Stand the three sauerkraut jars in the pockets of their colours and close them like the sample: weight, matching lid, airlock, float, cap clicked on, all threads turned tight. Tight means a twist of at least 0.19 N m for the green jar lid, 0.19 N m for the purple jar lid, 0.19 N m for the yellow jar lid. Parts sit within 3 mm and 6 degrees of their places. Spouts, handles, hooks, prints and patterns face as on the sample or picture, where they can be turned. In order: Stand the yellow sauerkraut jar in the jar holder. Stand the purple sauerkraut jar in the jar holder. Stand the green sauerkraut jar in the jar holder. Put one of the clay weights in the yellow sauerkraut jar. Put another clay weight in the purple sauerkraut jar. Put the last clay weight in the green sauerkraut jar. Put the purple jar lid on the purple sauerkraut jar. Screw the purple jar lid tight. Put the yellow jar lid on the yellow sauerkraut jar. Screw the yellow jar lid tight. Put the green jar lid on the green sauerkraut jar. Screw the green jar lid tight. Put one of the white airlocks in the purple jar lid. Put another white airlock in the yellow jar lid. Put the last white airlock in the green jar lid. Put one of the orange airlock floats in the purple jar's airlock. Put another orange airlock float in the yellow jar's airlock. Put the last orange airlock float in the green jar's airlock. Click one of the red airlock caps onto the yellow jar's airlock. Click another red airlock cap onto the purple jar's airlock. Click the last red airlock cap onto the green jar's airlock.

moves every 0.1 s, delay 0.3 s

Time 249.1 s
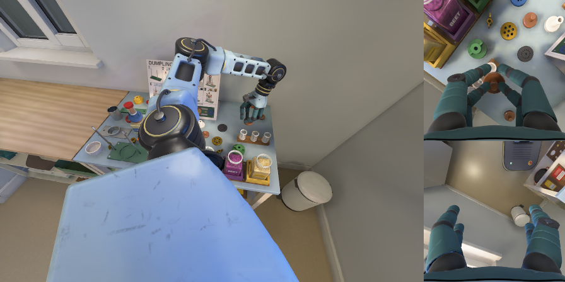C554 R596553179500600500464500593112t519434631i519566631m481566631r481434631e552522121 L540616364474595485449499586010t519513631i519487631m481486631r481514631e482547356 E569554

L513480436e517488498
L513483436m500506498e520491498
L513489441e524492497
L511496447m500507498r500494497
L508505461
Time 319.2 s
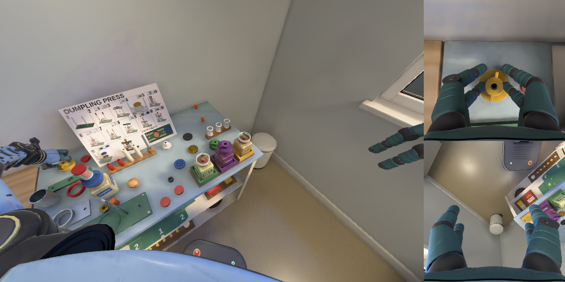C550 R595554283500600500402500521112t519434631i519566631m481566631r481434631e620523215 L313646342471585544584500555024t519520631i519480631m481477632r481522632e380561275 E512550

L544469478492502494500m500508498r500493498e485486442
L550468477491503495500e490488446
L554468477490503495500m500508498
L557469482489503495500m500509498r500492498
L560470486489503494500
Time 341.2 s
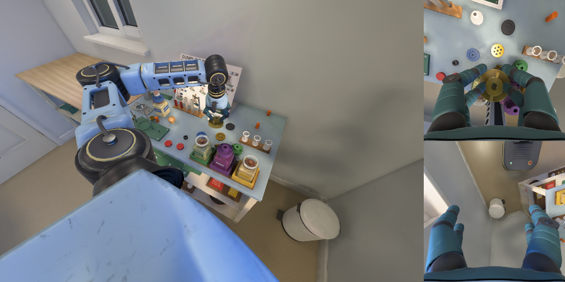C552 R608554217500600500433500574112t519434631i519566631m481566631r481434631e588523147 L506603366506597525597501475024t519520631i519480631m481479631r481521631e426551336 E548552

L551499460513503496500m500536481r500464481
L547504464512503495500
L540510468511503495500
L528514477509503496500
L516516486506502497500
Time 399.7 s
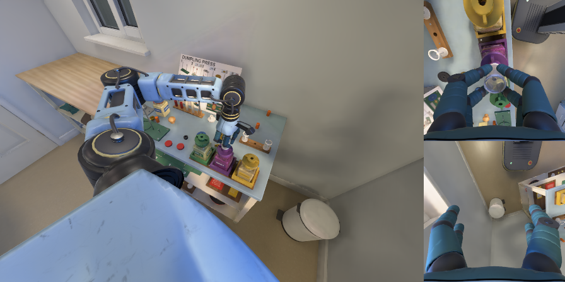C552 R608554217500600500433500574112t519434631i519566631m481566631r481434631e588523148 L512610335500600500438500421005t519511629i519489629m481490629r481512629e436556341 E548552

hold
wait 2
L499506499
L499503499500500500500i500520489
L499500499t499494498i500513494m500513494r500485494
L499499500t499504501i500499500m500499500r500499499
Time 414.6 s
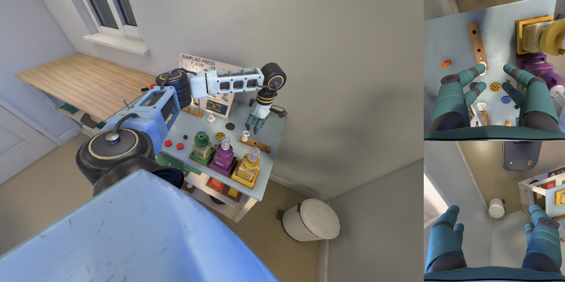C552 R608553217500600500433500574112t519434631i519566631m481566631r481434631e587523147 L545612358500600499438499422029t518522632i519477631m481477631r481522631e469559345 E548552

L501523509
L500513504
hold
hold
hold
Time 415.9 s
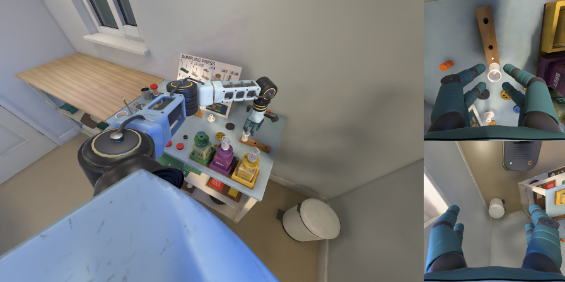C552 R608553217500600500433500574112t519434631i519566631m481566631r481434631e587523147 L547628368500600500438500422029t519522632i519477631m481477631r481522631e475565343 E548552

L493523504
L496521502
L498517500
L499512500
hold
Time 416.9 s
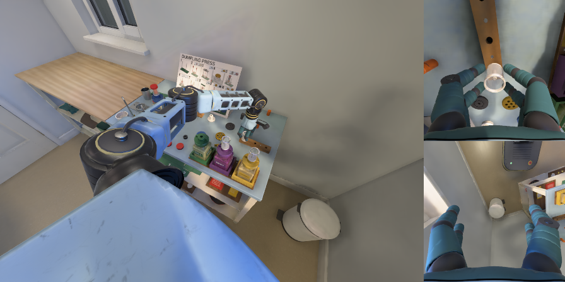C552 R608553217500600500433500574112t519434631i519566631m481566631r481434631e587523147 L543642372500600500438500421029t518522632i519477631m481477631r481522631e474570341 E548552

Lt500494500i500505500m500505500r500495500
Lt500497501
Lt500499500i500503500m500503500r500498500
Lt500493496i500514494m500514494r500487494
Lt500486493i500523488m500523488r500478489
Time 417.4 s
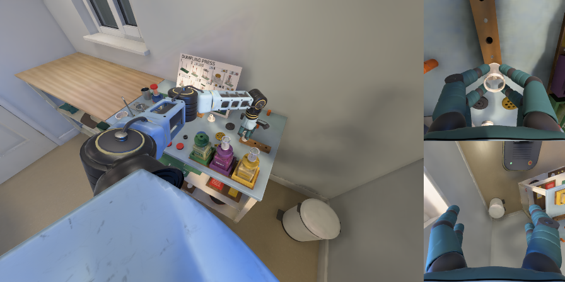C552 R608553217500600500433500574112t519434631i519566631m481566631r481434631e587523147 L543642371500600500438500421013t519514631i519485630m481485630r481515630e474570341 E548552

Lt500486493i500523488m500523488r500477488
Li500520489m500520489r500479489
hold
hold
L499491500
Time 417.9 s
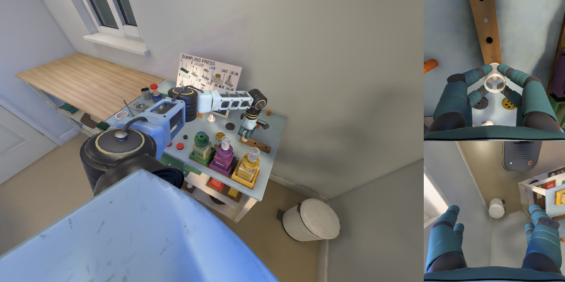C552 R608553217500600500433500574112t519434631i519566631m481566631r481434631e587523147 L543642371500600500438500421007t519512629i519489629m481489629r481512629e474570341 E548552

L499482500
L497471499
L493463497
L482456493
L471453489
L459453486
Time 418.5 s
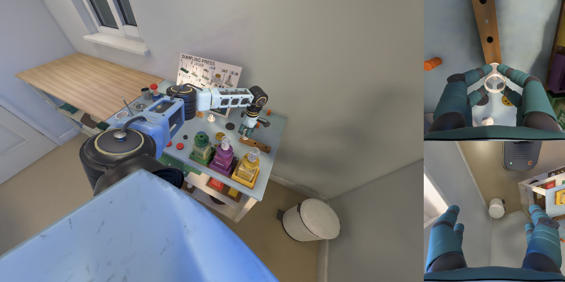C552 R608553217500600500433500574112t519434631i519566631m481566631r481434631e587523147 L543636371500600500438500421006t519511629i519489629m481489629r481512629e472567343 E548552

L452456484e449478502
L448459482
L446462481
L445465480
L444465479
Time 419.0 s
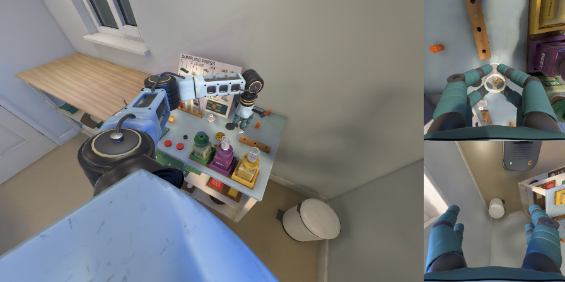C552 R608553217500600500433500574112t519434631i519566631m481566631r481434631e587523147 L531619367501600501438501421006t519511629i519489629m481489629r481512629e457561345 E548552

L443466479
L443468479
L446475480
L451483482
L463495487
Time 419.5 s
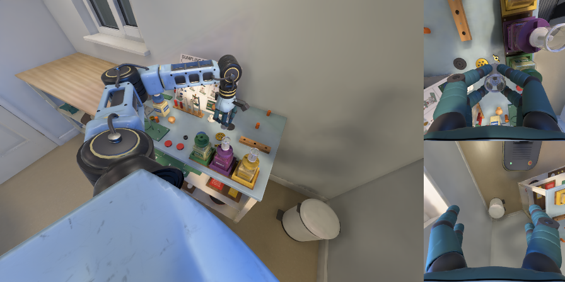C552 R608554217500600500433500574112t519434631i519566631m481566631r481434631e588523147 L507603359501600501438501421006t519511629i519489629m481489629r481512629e430552338 E548552

L476505491
L487508495
hold
hold
hold
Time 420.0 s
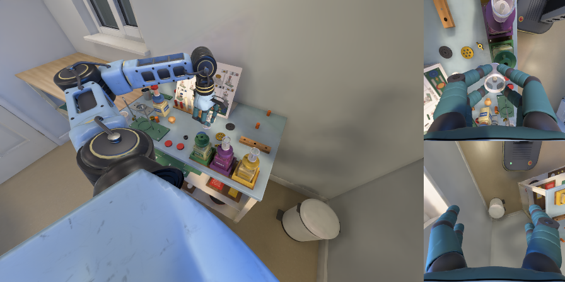C552 R608554217500600500433500574112t519434631i519566631m481566631r481434631e588523147 L491599353501600500438500421006t519511629i519489629m481489629r481512629e418548330 E548552

hold
hold
hold
L496501495
L492504491
L489508488
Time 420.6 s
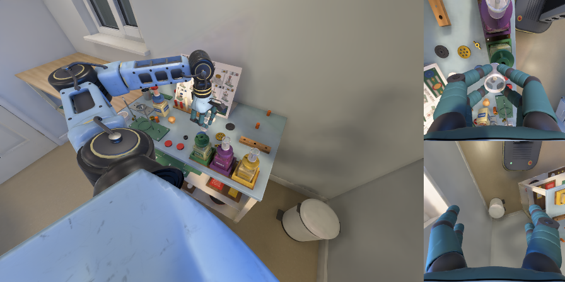C552 R608554217500600500433500574112t519434631i519566631m481566631r481434631e588523147 L490600353500600500438500421006t519511629i519489629m481489629r481512629e417548329 E548552

L489511487
L492511491
L495511495
L498510498
L499510499
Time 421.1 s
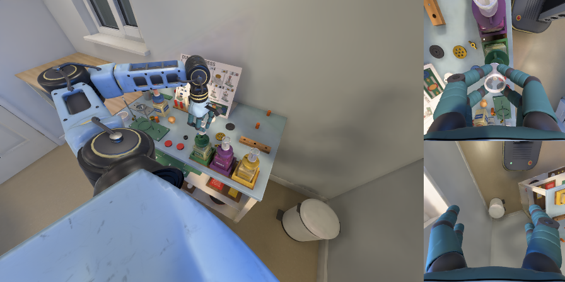C552 R608554217500600500433500574112t519434631i519566631m481566631r481434631e588523147 L487604349500600500438500421006t519511629i519489629m481489629r481512629e414547326 E548552

L500509499
L499508499
L499507499
L499506500
hold
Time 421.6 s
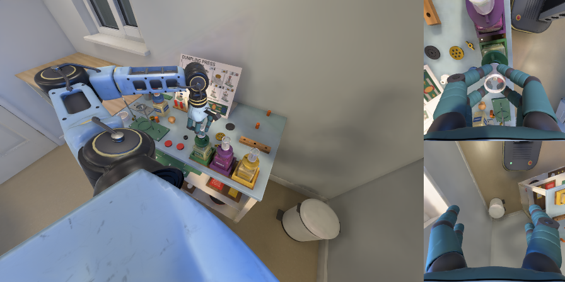C552 R608554217500600500433500574112t519434631i519566631m481566631r481434631e588523147 L486607349500600500438500421006t519511628i519490629m481489629r481512629e413547326 E548552

L499504500500500500500
L499504500
hold
L499505500
L499507500
L499509500
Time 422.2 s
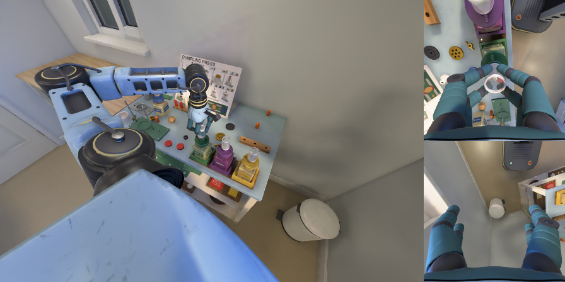C552 R608554217500600500433500574112t519434631i519566631m481566631r481434631e588523148 L486608349500600500438500421005t519511628i519490628m481490628r481512629e413547326 E548552

L499510500
L499510501
L499510501
L499511500
L499511500
L499511500
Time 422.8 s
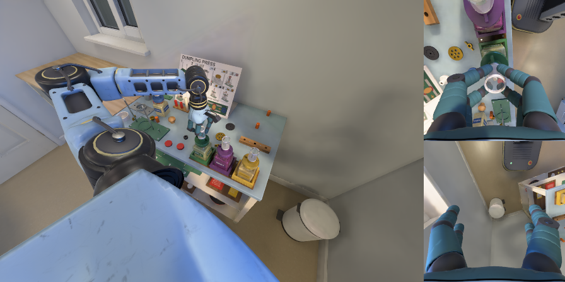C552 R608554217500600500433500574112t519434631i519566631m481566631r481434631e588523148 L487609349500600500438500421005t519511628i519490628m481490628r481512629e414547327 E548552

hold
hold
hold
L499506500
L499503500t499491496m500518491r500481491
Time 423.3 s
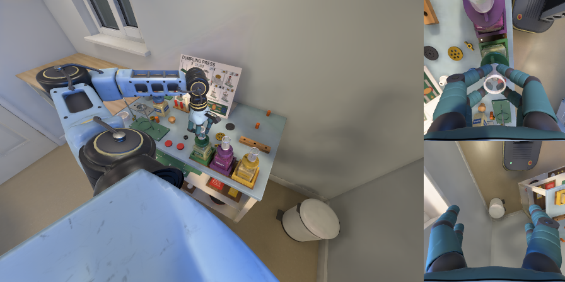C552 R608554217500600500433500574112t519434631i519566631m481566631r481434631e588523148 L487610349500600501439501421005t519510628i519490628m481490628r481512628e414547327 E548552

L499501500t499495498i500512495m500511495r500487495
L499499500t499505501i500499500m500498500r500500501
L499499500t499511503i500489503m500489503r500509503
Lt499511503i500488503m500488503r500511502
Lt499510503i500488503m500488503r500511502
Lt500504501i500494501m500494501r500506501
Lt500501500i500498500m500499500r500501500
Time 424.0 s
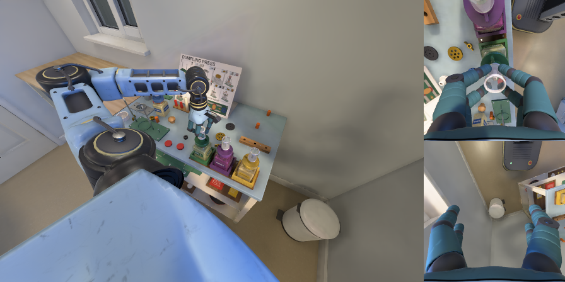C552 R608554217500600500433500574112t519434631i519566631m481566631r481434631e588523147 L487610349500600500438500421018t519518630i519484630m481484630r481516630e414547326 E548552

L499499499t500499500i500501500
hold
Lt500499500
L499495499
L499486499
L500475499500499499500
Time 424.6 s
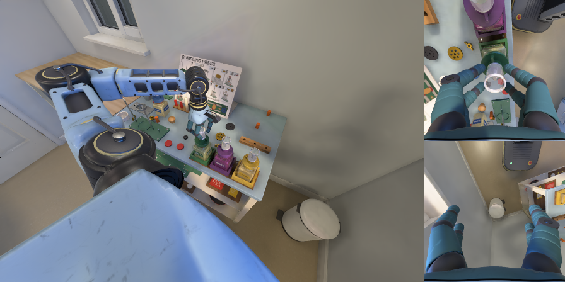C552 R608554217500600500433500574112t519434631i519566631m481566631r481434631e588523147 L486610349500600500438500421030t518523632i519477631m481477631r481523631e414547326 E548552

L502465501499496498500
L508462505498491497500
L517465511496486494500
L527476517495482492500
L534489522495479491500
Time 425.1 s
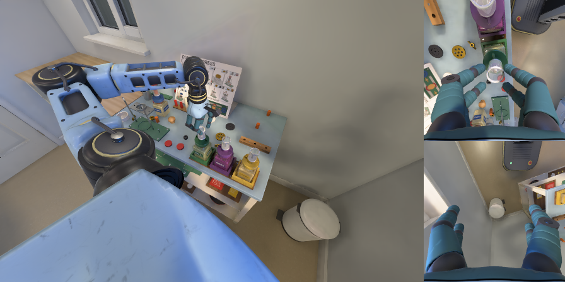C552 R608554217500600500433500574112t519434631i519566631m481566631r481434631e588523147 L487601349502600500440501420029t518523632i519478631m481477631r481523631e413547325 E548552

L540502525496478490500
L543512527496478489500
L546520528497478489500
L547526529498477489500
L549531530499477488500e530511517
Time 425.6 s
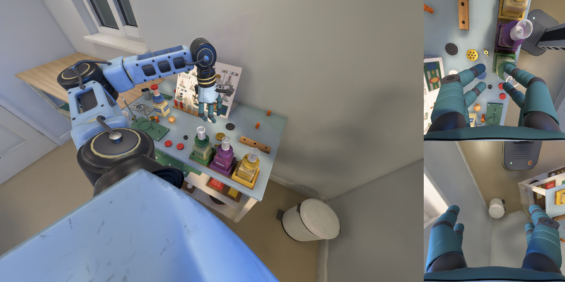C552 R608554217500600500433500574112t519434631i519566631m481566631r481434631e588523147 L502595358515599494467500406029t518523632i519478631m481477631r481523631e422550333 E548552

L550534531500477488500e529511514
L550535532501478488500t500501500i500499500m500499500
L550536532502478488500
L550537531503477488500
L551537531503477488500
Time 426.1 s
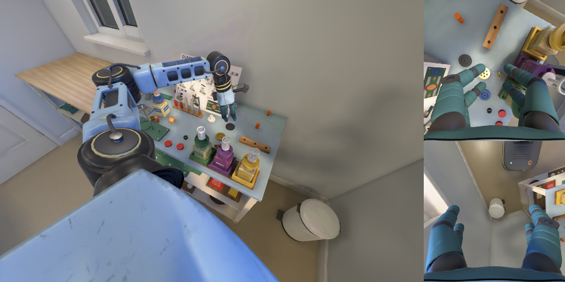C552 R608554217500600500433500574112t519434631i519566631m481566631r481434631e588523147 L520606370530595498495499400029t518523632i519478631m481477631r481523631e432554339 E548552

L551537531504477488500
L551537531505478489500
L549536529505479489500r500501500
L546533527505480490500
L539528522505483491500
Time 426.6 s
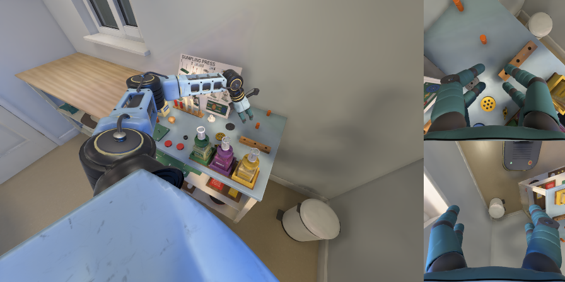C552 R608554217500600500433500574112t519434631i519566631m481566631r481434631e588523147 L542621383543590512527499404031t518524632i519477631m481476631r481523631e448561343 E548552

L530522517505486494500
L519514511504491496500
L509507506
L503502502502498498500
hold
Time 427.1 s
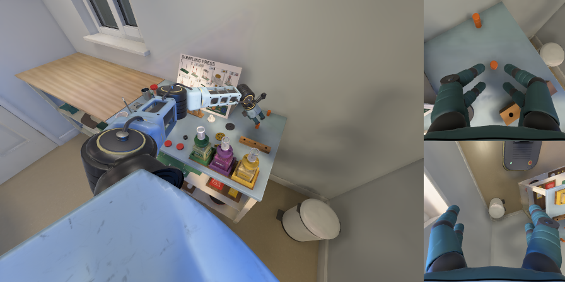C552 R608554217500600500433500574112t519434631i519566631m481566631r481434631e587523147 L559633394548583527550499414031t518524632i519477631m481476631r481524631e466569343 E548552

L499500499
hold
hold
hold
L503503502
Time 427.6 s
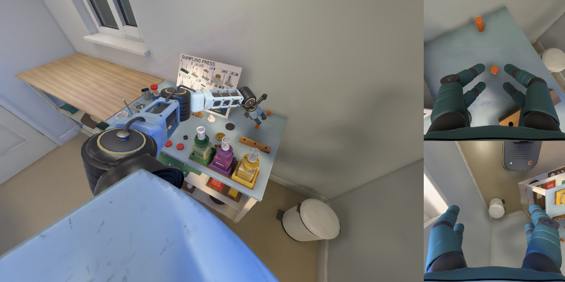C552 R608554217500600500433500574112t519434631i519566631m481566631r481434631e587523147 L561634395549582531553500415031t518524632i519477631m481476631r481524631e468570342 E548552

L508507505
L514512508
L516516510
L516518509
L514519508
L510518505500500500500
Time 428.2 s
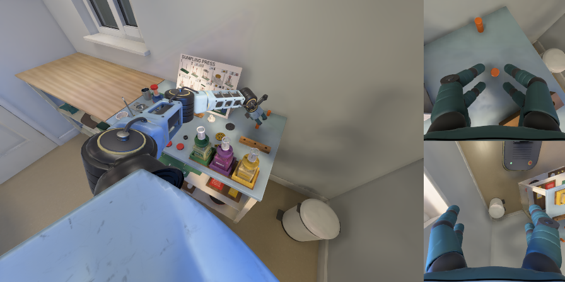C552 R608554217500600500433500574112t519434631i519566631m481566631r481434631e588523147 L563636397549582530553500415031t518524632i519477631m481476631r481524631e473572341 E548552

L505516503
L501511501
hold
L499501499
hold
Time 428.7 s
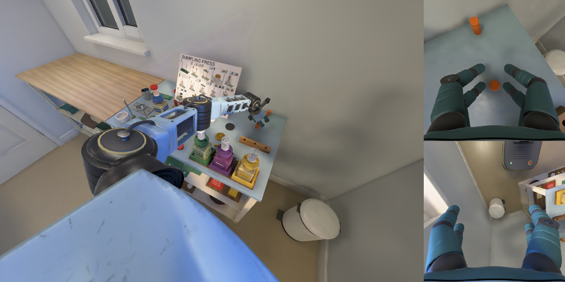C552 R608554217500600500433500574112t519434631i519566631m481566631r481434631e587523147 L569644400549582530552500415031t518524632i519477631m481476631r481524631e487576335 E548552

Lt500494500i500506500m500505500r500495500
hold
Lt500494500i500506500m500505500r500495500
Lt500496500i500504500m500505500r500495500
Lt500496499i500505499m500504499r500496499
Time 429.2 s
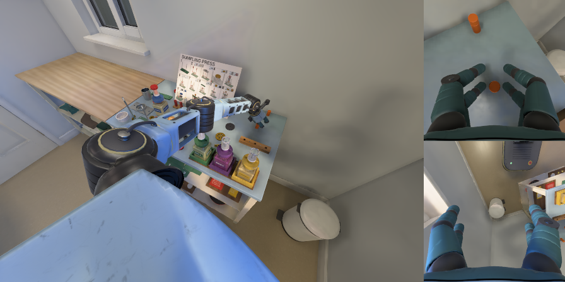C552 R608554217500600500433500574112t519434631i519566631m481566631r481434631e587523147 L569645400549582530553500415026t518521632i519479632m481478631r481522631e488576335 E548552

Lt500493497i500511496m500510497r500490497
Lt500500499i500501500m500502500r500498500
Lm500502500r500498500
Lt500503501i500495501
Lr500497500
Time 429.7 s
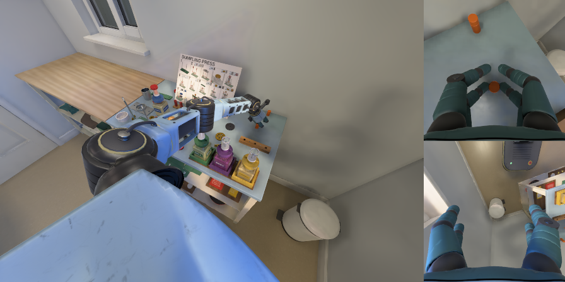C552 R608554217500600500433500574112t519434631i519566631m481566631r481434631e587523147 L569645400549582530553500415008t518512630i519489630m481484631r481517631e488576335 E548552

Lm500503500
hold
Lm500504499r500496499
hold
Lm500504499
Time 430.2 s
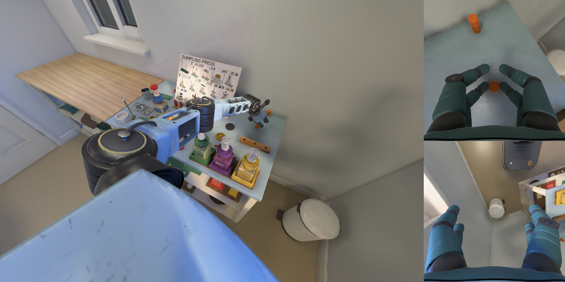C552 R608554217500600500433500574112t519434631i519566631m481566631r481434631e587523147 L569645400549582530553500415015t518515631i519484631m481483632r481517632e488576335 E548552

Lm500504499
L498499498r500495499
Lm500505498r500495498
hold
Lr500495498
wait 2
L498490499m500506498r500494498
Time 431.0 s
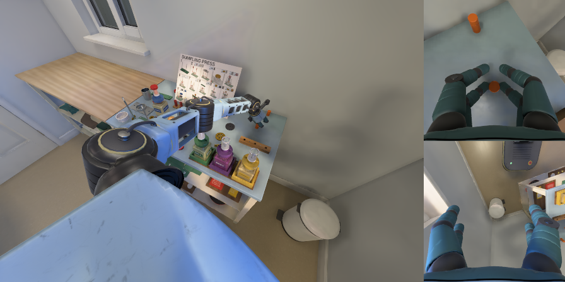C552 R608554217500600500433500574112t519434631i519566631m481566631r481434631e587523147 L569645400549582530553500415015t518515631i519484631m481483631r481517631e487576335 E548552

L497480498500501500500
L490469490500505500500
L481463479500510500500
L471459468500515500500
L464458460500518500500m500507498
L460458456499520500500r500493498
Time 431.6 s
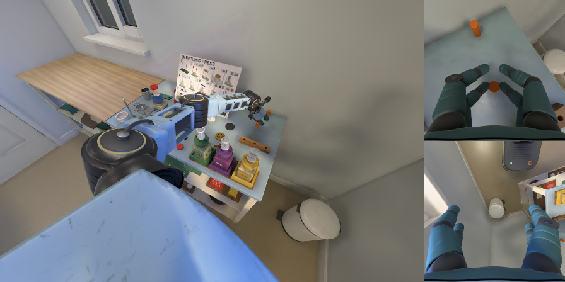C552 R608554217500600500433500574112t519434631i519566631m481566631r481434631e587523147 L567639399549582529550500414015t518515631i519484631m481483631r481516631e482574338 E548552

L459459454499520500500
L460459454499520500500
L460460453499520500500
L460460453499521500500
L460460453499521501500m500508497r500493497
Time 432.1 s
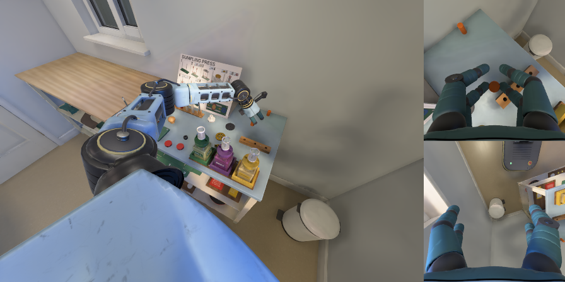C552 R608554217500600500433500574112t519434631i519566631m481566631r481434631e588523147 L552620380555582515525501403015t518515631i519484631m481484631r481516631e451564343 E548552

L460460454499521501500
L460460454499521501500r500492497
L460460454498521500500
L460461454498521500500
L460461454499521500500
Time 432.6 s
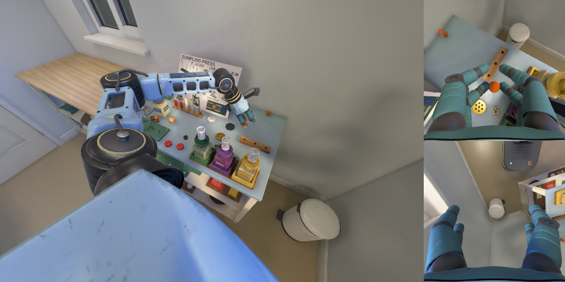C552 R608554217500600500433500574112t519434631i519566631m481566631r481434631e588523147 L535604361557582499497501400015t518515631i519484631m481484631r481516631e431556338 E548552

L460463454499521500500
L462470456499521500500
L467479461499520500500m500508498r500491498e478491480
L476493471499517500500
L485503481499513501500
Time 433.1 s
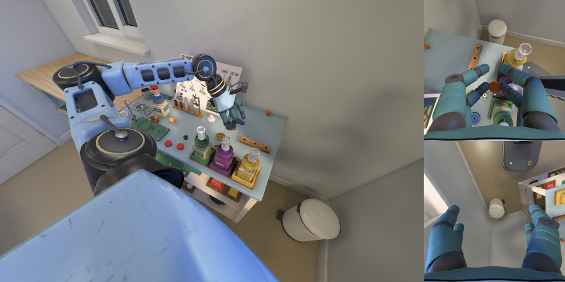C552 R608554217500600500433500574112t519434631i519566631m481566631r481434631e588523147 L521590344555582485472501404015t518515631i519484631m481484631r481516631e419548331 E548552

L492507490m500509497r500491497
L496504496499504500500
hold
hold
Lm500510497
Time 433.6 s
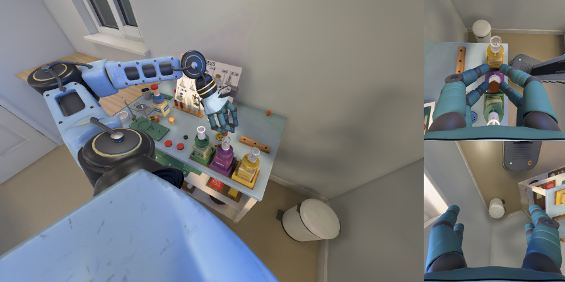C552 R608554217500600500433500574112t519434631i519566631m481566631r481434631e588523147 L513589334550582474453500412015t518515631i519484631m481483632r481516632e412546324 E548552

Lm500510496
hold
Lr500491496
hold
Lr500490496
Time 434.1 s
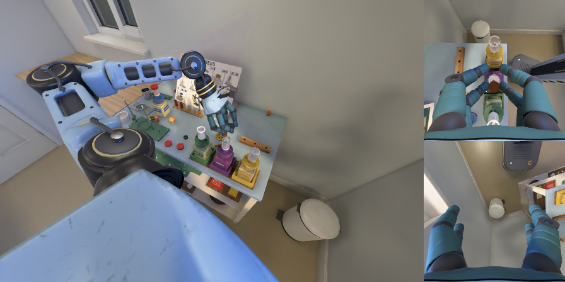C552 R608554217500600500433500574112t519434631i519566631m481566631r481434631e588523147 L512588334551582473453500412015t518515631i519484631m481484631r481516632e412546324 E548552

hold
Lm500510496
L501501499
L503503497
L505507496
L506510495
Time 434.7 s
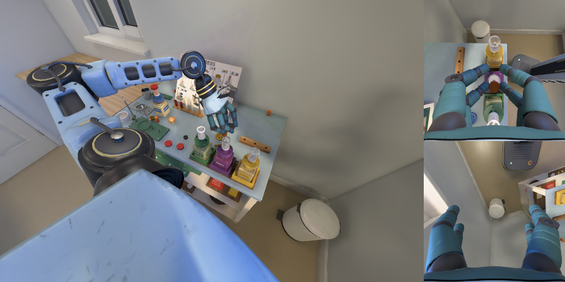C552 R608554217500600500433500574112t519434631i519566631m481566631r481434631e588523147 L512588334551582473453500412015t518515631i519484631m481484631r481516631e412546324 E548552

L504513496
L502514498r500489496
L500514499
L499514499m500511496
L499514499
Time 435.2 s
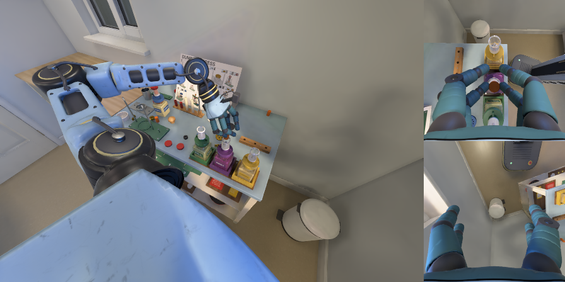C552 R608554217500600500433500574112t519434631i519566631m481566631r481434631e588523147 L514592333550582473453500412015t518515631i519484631m481484631r481516631e413546326 E548552

L499514499
L500511499
hold
hold
Lm500511496r500488496
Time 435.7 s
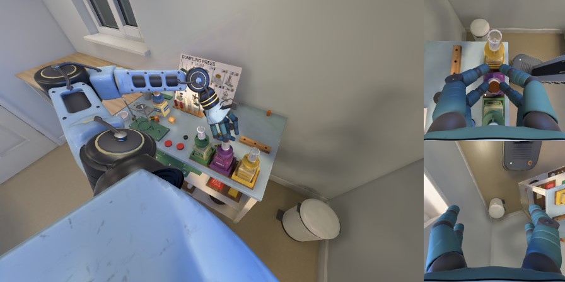C552 R608554217500600500433500574112t519434631i519566631m481566631r481434631e588523147 L515599333551582473453500412015t518515631i519484631m481484631r481516631e414547326 E548552

Lm500511496
Lm500511497
hold
hold
Lm500512496
hold
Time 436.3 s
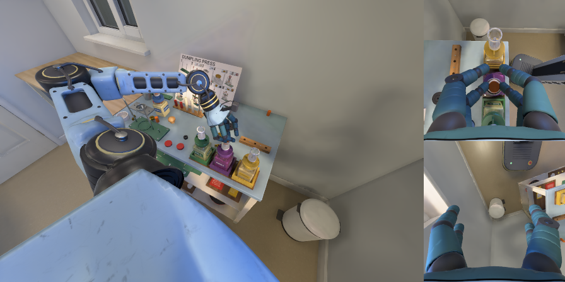C552 R608554217500600500433500574112t519434631i519566631m481566631r481434631e588523147 L515599333551582473453500412015t518515631i519484631m481484631r481516631e414547326 E548552

hold
L500500500
hold
Lm500513495
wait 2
Lt500508500i500493500m500504496r500497497
L499499499m500503496r500498497
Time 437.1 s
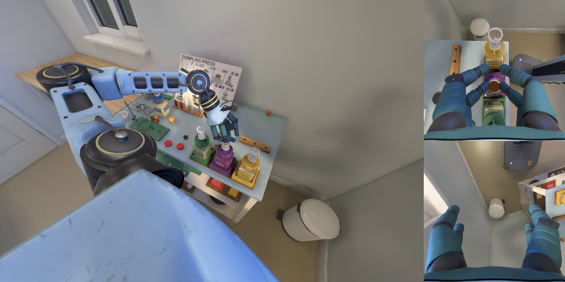C552 R608554217500600500433500574112t519434631i519566631m481566631r481434631e588523147 L515600333551582473453500412015t518515631i519484631m481484631r481516631e414547326 E548552

Lm500502497r500499497
Lm500501498r500499498
Lm500500499r500500499
Lm500499500r500501500
Lm500498501r500502501
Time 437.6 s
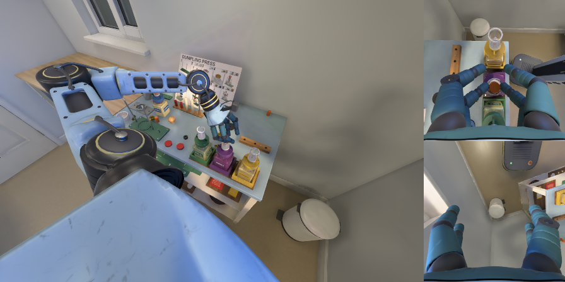C552 R608554217500600500433500574112t519434631i519566631m481566631r481434631e588523147 L515599333551582473453500412029t518523631i519478631m481483629r481518629e414547326 E548552

Lm500497501r500503501
Lm500496502r500504502
Lm500496501
Lm500497501
hold
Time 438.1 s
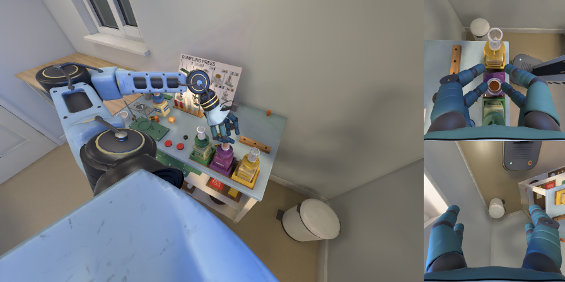C552 R608554217500600500433500574112t519434631i519566631m481566631r481434631e588523147 L515599333551582473453500412030t518523631i519477631m481481629r481520630e414547326 E548552

Lr500501500
hold
hold
hold
hold
